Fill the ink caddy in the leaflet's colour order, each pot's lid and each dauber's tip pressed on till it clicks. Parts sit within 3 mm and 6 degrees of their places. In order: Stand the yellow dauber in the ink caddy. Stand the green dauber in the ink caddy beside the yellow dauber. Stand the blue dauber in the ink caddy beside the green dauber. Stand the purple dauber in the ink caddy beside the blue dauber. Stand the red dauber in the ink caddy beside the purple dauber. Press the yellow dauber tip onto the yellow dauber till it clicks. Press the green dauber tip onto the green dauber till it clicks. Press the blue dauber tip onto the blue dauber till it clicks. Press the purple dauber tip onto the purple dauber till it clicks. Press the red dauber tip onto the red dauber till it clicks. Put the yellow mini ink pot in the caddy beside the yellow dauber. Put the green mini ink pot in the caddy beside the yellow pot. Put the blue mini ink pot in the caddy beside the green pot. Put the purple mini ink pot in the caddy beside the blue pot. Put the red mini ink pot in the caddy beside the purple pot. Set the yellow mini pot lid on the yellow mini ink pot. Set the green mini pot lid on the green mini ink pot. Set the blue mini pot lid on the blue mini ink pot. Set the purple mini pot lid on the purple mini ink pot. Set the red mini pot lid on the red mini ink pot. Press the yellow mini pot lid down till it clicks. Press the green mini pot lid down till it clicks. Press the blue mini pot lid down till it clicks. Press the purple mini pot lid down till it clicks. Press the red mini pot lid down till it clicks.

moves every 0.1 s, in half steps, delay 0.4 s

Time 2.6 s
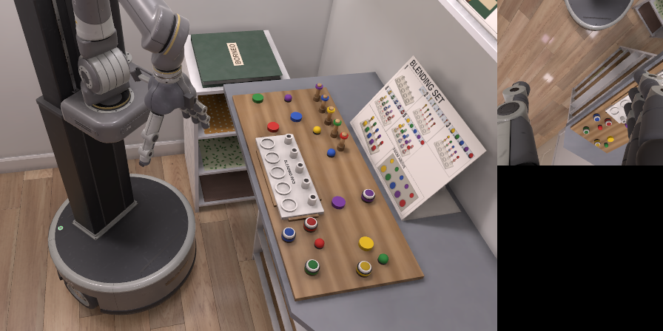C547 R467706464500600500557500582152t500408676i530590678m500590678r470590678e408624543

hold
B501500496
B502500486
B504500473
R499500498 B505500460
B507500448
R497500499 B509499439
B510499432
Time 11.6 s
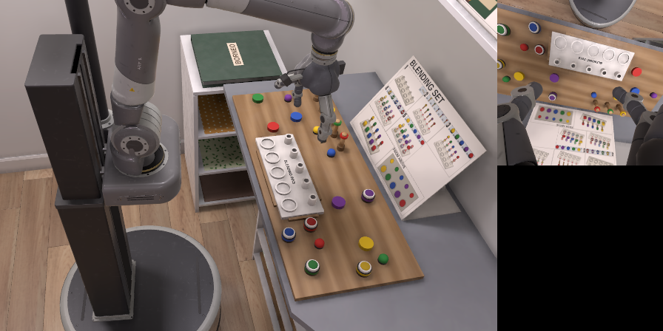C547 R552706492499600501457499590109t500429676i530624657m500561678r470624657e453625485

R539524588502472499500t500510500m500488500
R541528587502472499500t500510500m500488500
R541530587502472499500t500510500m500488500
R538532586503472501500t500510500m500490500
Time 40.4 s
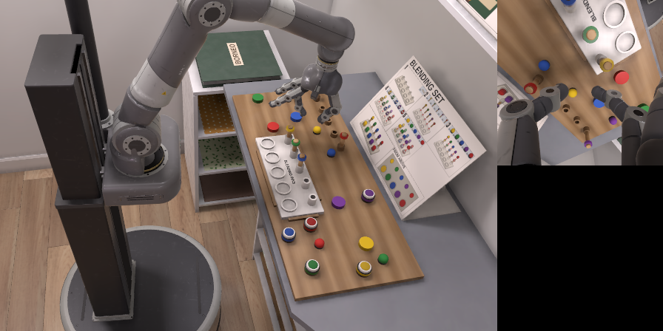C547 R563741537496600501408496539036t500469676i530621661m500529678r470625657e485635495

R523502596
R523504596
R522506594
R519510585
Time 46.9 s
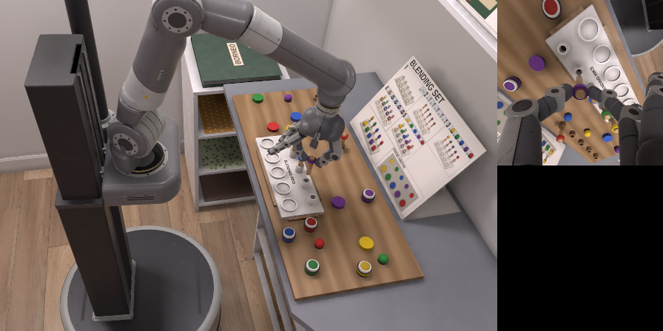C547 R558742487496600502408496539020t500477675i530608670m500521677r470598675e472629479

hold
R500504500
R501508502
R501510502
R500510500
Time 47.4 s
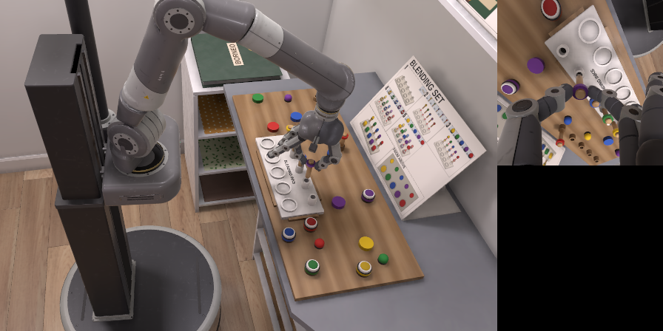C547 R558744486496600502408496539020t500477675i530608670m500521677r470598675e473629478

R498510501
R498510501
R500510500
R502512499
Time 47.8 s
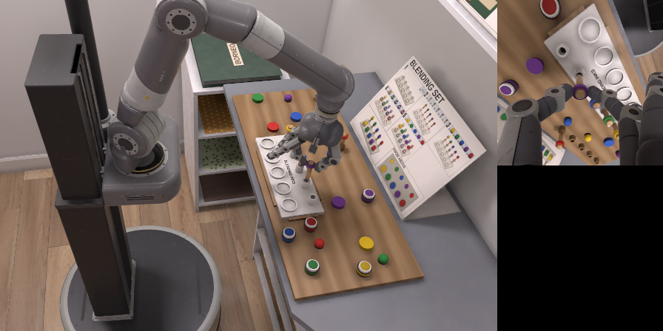C547 R558745487496600502408496539020t500477675i530608670m500521677r470598675e474629478

R500512500
R500510500
R500510500
R500510500
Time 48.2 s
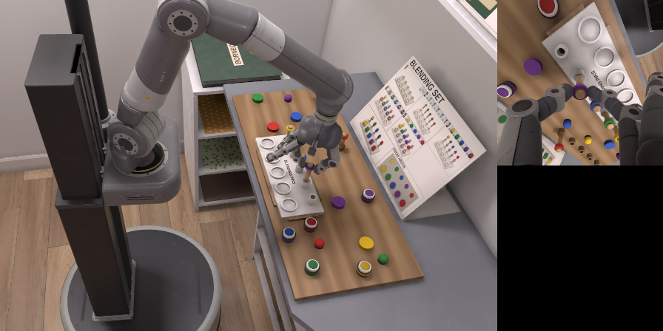C547 R558748487496600502408496539020t500477675i530608670m500521677r470598675e475630478

R500510500
R500510500
R500510500
R499512498
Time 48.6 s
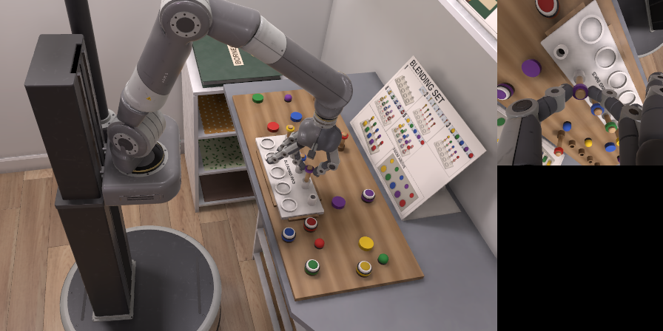C547 R558750487496600502408496539020t500477675i530608670m500521677r470598675e476630477

R499512498
R500510500
R500508500
hold
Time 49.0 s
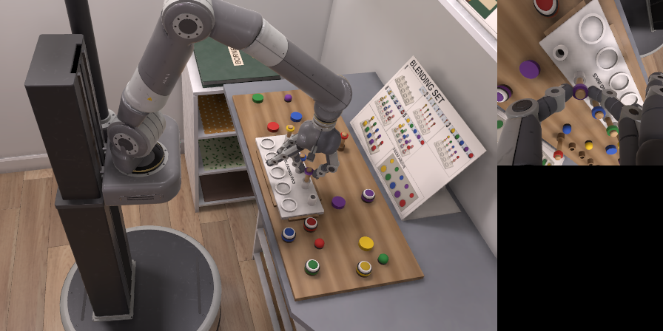C547 R558752487496600502408496539020t500477675i530608670m500521677r470598675e478631477

hold
R500502500t500508497m500488496
Rt500503499m500496499
Rt500499500m500501500
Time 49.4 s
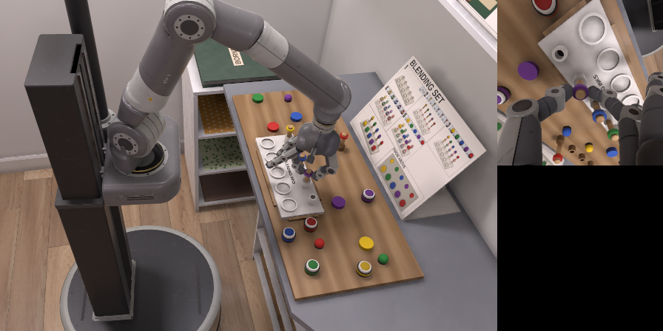C547 R558754487496600502408496539020t500478675i530608670m500521677r470598675e479631477

Rt500498500m500502500
Rt500496500m500503500
R500498500t500495500m500503500
R500484500t500494500i500508494m500504500r500513492
R501470504i500511491r500519488
R510462515i500509493r500519487
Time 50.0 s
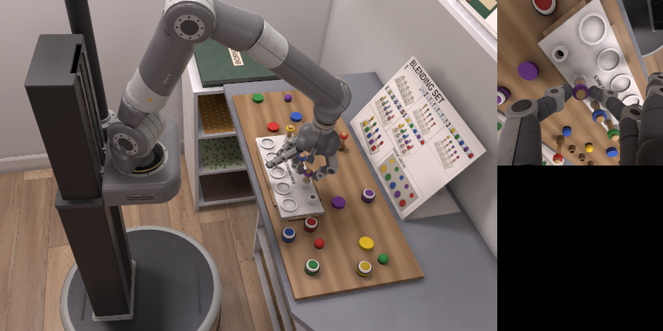C547 R558754487496600502408496539024t500476675i530608670m500523678r470598675e478631477

R521458531r500513490
R538464552r500509492
R548476567t500499501i500505496r500507494
R553486574i500505496
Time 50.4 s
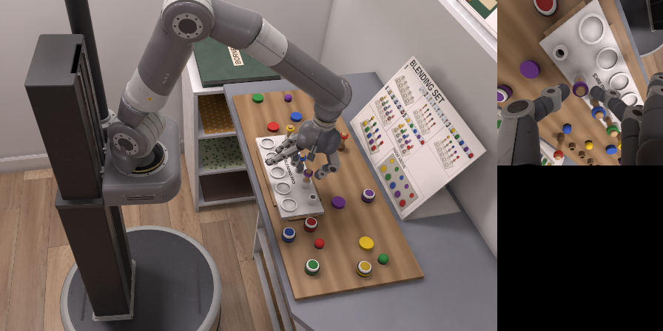C547 R558751487496600502408496539033t500471675i530612668m500527678r470608670e477631477

R554490576i500505496
R554494576i500505496r500501499
R556496575i500505496
R556500575i500505496
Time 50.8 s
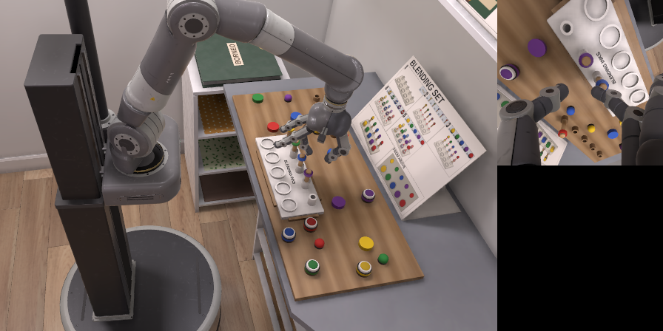C547 R566743497496600502408496539035t500470675i530615666m500528678r470622659e481632479

R553504574i500505495
R548508567i500504496
R540512557i500504496
R526518537
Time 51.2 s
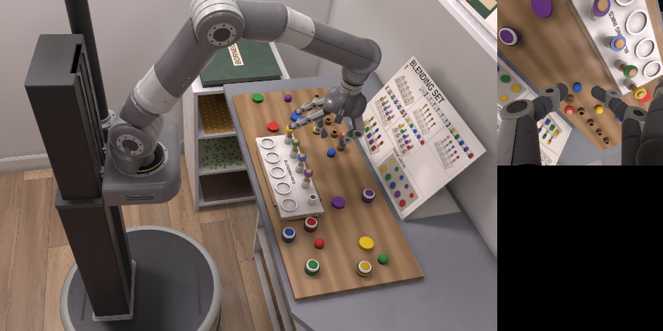C547 R578742514496600501408495539036t500469676i530619662m500528678r470624657e493638484

R513518516
R504510505
R500504500
hold
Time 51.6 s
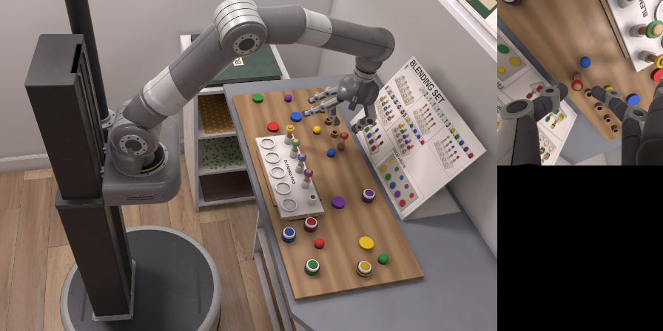C547 R588743529495600501408495539036t500469676i530620661m500528678r470624657e504647490

hold
R499528498
R500556500
R502552499
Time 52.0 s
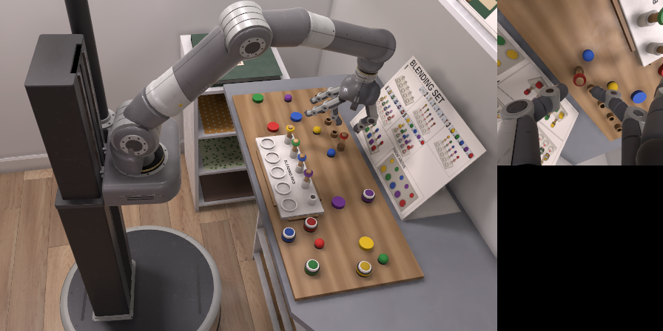C547 R590746531496600502408496539036t500469676i530621661m500528678r470624657e506649491

R500530500
R497512499
hold
hold
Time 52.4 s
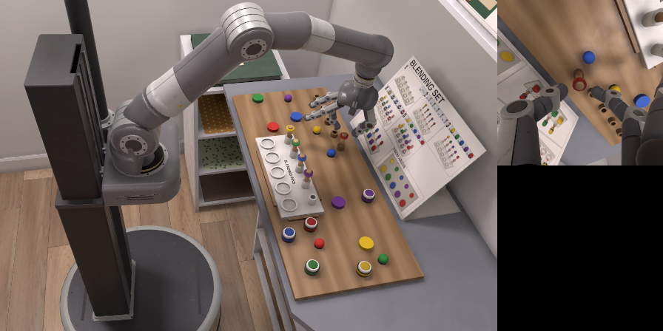C547 R590752531496600502408496539036t500469676i530621661m500528678r470624657e508650491

R500500500
Rt500505500i500504496m500497501
R500504500t500506500m500496501
R500504500m500496500
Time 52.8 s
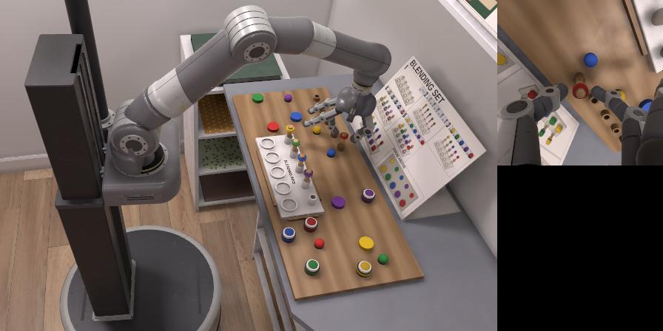C547 R590756531496600502408496539036t500469676i530621661m500528678r470624657e509651491

R500504500t500506500m500494500
R500502500500498500500t500506500m500494500
Rt500506500
Rt500502499m500496498
Rt500506497i500502498m500489495r500496504
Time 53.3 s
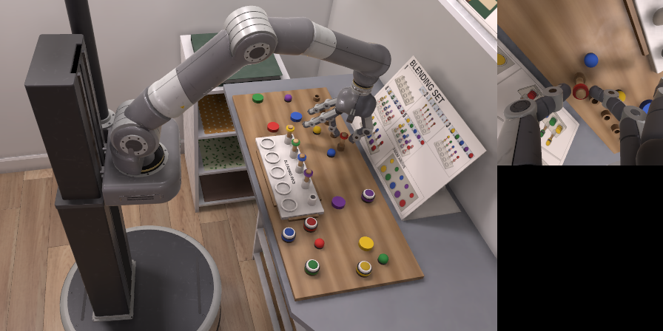C547 R590757531496600502408496539027t500474676i530620661m500524678r470624657e509651491

R500500500t500510496i500498502m500482493r500493506
Rt500512495i500494505m500482493r500493506
Ri500493505r500492506
Ri500493505r500492506
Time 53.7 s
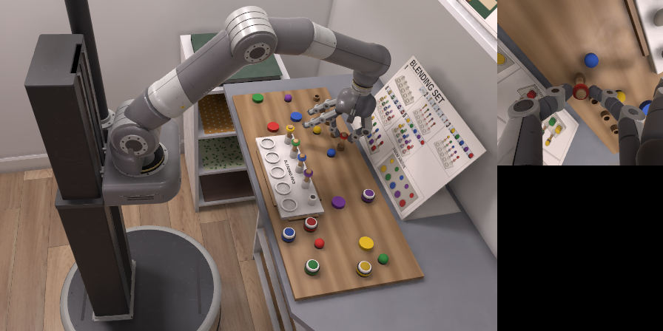C547 R590757531496600502408496538022t500477676i530620661m500522679r470624657e509652491

R500498500t500511496i500494504r500492506
R500490500i500493504r500492505
R499478498i500494504r500492505
R498462494i500494504r500492505
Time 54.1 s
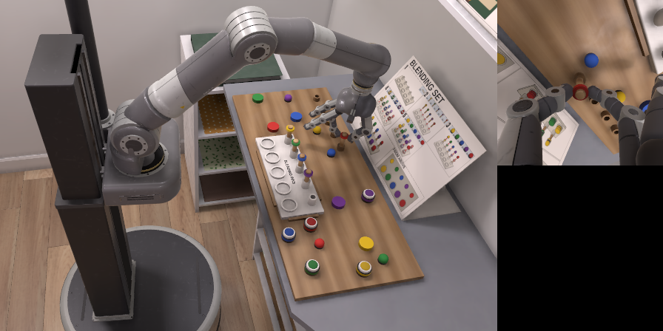C547 R590757531496600502408496538020t500477675i530613667m500521678r470616664e509652491

R493450488i500494503r500492505
R483448464i500497501r500492504
R470454436
R462464420i500497501
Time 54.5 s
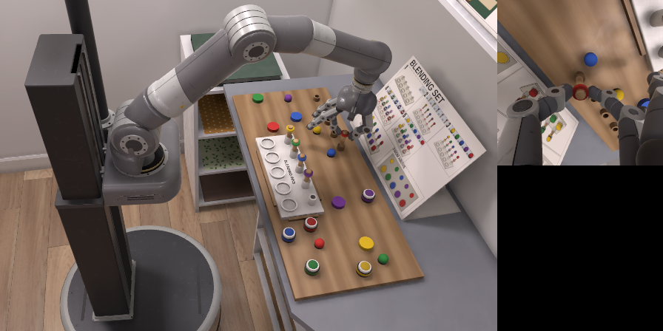C547 R590754531496600502408496538020t500477675i530606671m500521678r470607670e509651491

R460474417i500495503r500496501
R460484415
R460488415i500495502
R459490413i500498500
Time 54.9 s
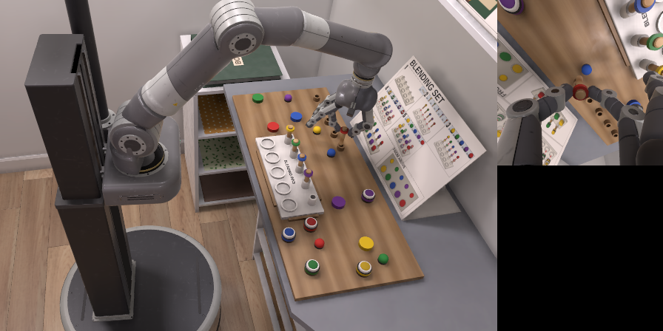C547 R585743521497600502408496538020t500477675i530602673m500521678r470598675e502644487

R460492417
R465496428i500499500
R471498438
R473500444e477494470
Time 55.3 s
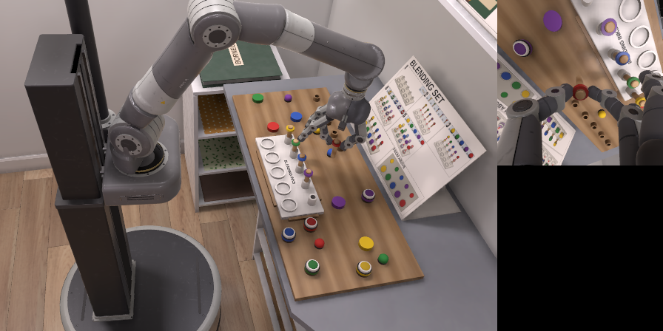C547 R576740502497600502408496538020t500477675i530596676m500521678r470594676e490637480

R473502444e480498454
R474504439499502503500e480498450
R476508445e482500454
R479516457e486502465
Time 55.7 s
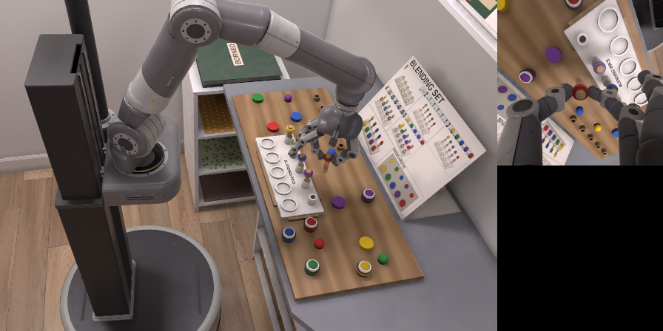C547 R569739486497600502408496538020t500477675i530595676m500521678r470594676e481632476

R486520469e492502475
R494516485
R499510496
hold
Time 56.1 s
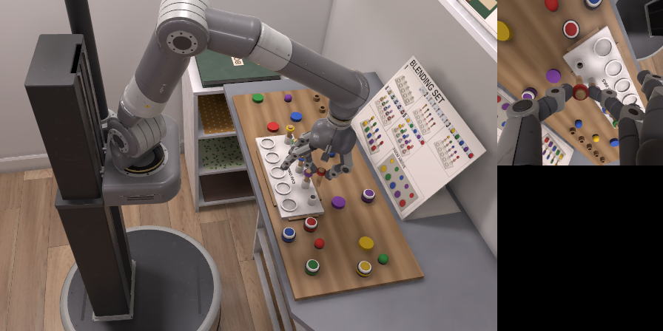C547 R563741474496600502408496539020t500477675i530594676m500521678r470594676e476632466

hold
hold
R500502500
R500506500
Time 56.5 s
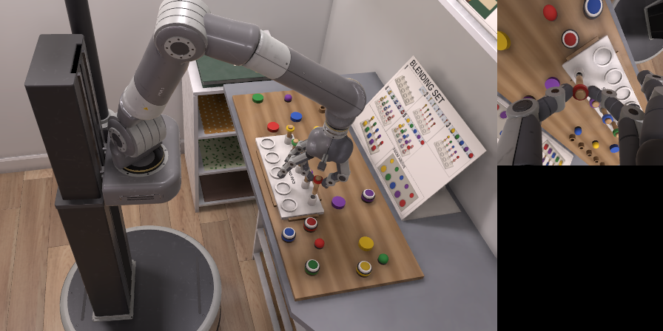C547 R562744471495600502408495539020t500477675i530594676m500521678r470594676e476632463

R500510500
R500510500
R498510501
R498510501
R500512500
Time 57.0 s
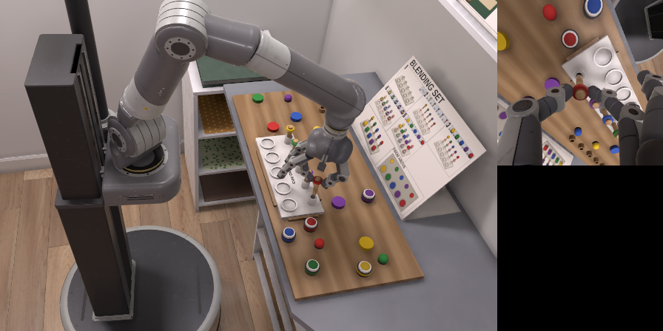C547 R562745471496600502408495539020t500477675i530594676m500521678r470594676e476633463

R502512499
R500510500
R500508500
R500510500
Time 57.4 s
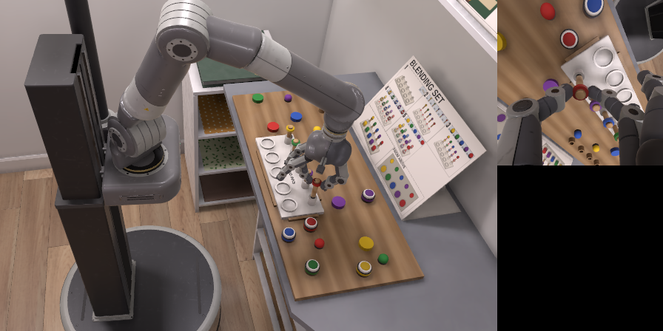C547 R562747471495600502408495539020t500477675i530594676m500521678r470594676e477633462

R500512500
R500510500
R500510500
R500512500
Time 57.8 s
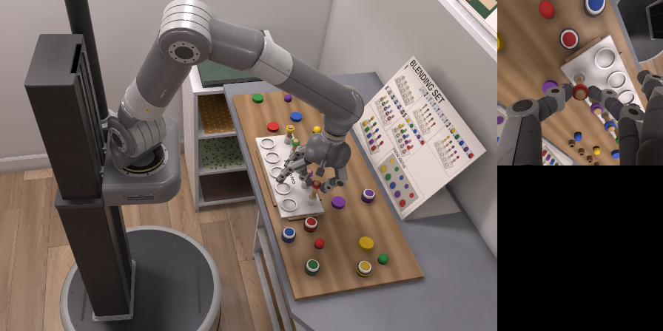C547 R562749471495600502408495539020t500477675i530594676m500521678r470594676e478634462

R500512500
R500510500
R500510500
R500508500
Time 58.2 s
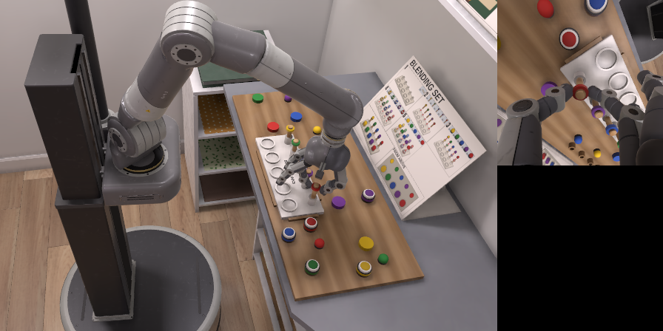C547 R562752471495600502408495539020t500477675i530594676m500521678r470594676e479634461

R500504500
hold
hold
Rt500507498m500488496
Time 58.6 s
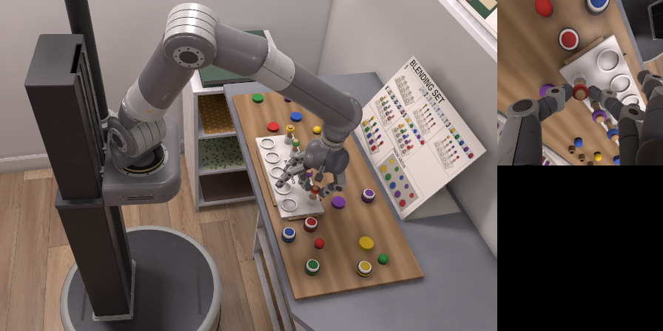C547 R562754471495600502408495539020t500478675i530594676m500521678r470594676e480635460

R500500500t500502499m500497499
Rt500499500m500501500
Rt500497500m500502500
Rt500496500m500503500
R500498500t500494500i500504498m500505500r500504498
R500484500t500494500i500515492r500515493
R499468503t500496500i500517491r500522488
R502454516502502499500i500520488r500520488
R504450537500506500500i500517488r500516489
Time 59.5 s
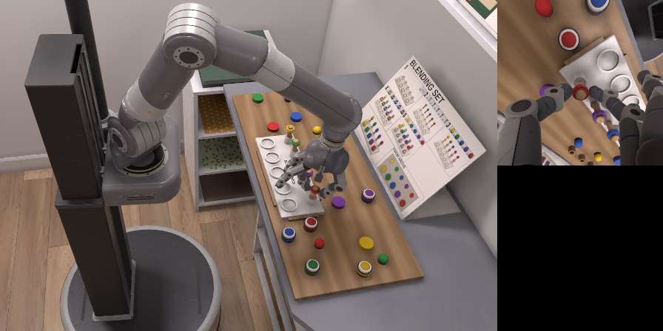C547 R562754471495600502408495539025t500475676i530594676m500524678r470594676e481635460

R509460565500510500500i500513491r500510492
R511476588500512500500i500508494r500507494
R515488597500514500500
R516496599500516500500i500501499
